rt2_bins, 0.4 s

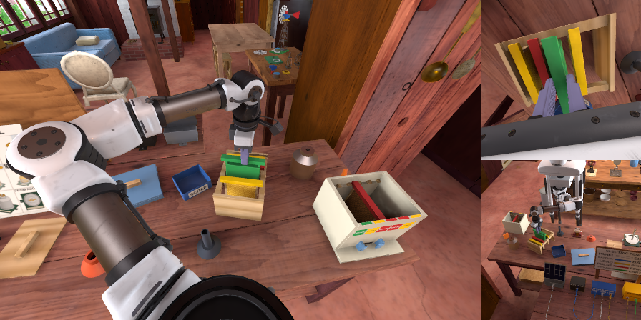R 671 -102 186, 0 0 -100, -95 32 0, 18. Base. Camera 251 -14 600, 70 -12 -70, -17 -99 0

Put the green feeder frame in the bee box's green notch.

0 115 109 190 128 128 109 225 128 128 128
